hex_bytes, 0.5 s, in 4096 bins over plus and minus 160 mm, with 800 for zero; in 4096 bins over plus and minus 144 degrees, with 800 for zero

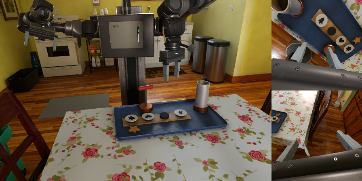R -460 141 901, 14 58 -80, -86 -32 -39, 110. L 148 281 783, 0 100 0, -79 0 -61, 56. Base. Camera 458, -2 40 92, 100 4 0

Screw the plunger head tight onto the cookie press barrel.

800800800800800800000513AF18787FF7FF52CA7D800800800
